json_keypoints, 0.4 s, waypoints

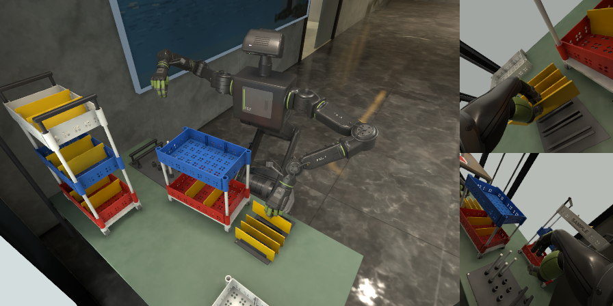R 273 -448 403, 35 17 -92, 83 40 39, 25, tips 15 27 124, 24 67 125, 6 67 125, -10 41 66, -21 40 59. L 481 260 112, 5 -1 -100, -98 18 -5, 0, tips 16 -40 124, 24 -54 125, 7 -54 125, -10 -40 61, -21 -40 56. Base. Camera 1128 451 1002, -66 -39 -64, -50 87 -2
{"right": {"points": [230.8, -468.1, 513.5, 254.5, -456.5, 394.3, 291.8, -438.7, 411.9], "thumb": [15.1, 27.0, 124.2], "index": [24.3, 66.8, 124.9], "middle": [6.2, 67.0, 125.1], "ring": [-10.1, 40.6, 65.8], "little": [-21.1, 39.5, 59.2]}, "left": {"points": [475.2, 261.3, 231.8, 471.2, 262.2, 111.4, 490.8, 258.6, 112.4], "thumb": [15.5, -39.9, 123.9], "index": [23.9, -54.2, 125.0], "middle": [6.9, -54.2, 125.2], "ring": [-9.7, -40.2, 61.3], "little": [-21.2, -39.7, 55.5]}, "base": [0.0, 0.0, 0.000]}

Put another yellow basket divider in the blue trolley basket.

{"right": {"points": [231.1, -468.3, 513.6, 254.6, -456.8, 394.3, 292.2, -438.9, 412.0], "thumb": [15.3, 27.1, 124.2], "index": [24.4, 67.5, 125.1], "middle": [6.2, 67.7, 125.0], "ring": [-10.1, 40.6, 65.1], "little": [-21.0, 39.7, 58.8]}, "left": {"points": [441.9, 266.3, 333.9, 438.4, 267.8, 213.5, 456.8, 260.1, 214.6], "thumb": [17.1, -52.6, 119.7], "index": [22.4, -48.2, 122.5], "middle": [6.1, -47.4, 122.1], "ring": [-9.7, -40.7, 58.1], "little": [-21.4, -40.9, 52.6]}, "base": [0.0, -0.2, 0.000]}
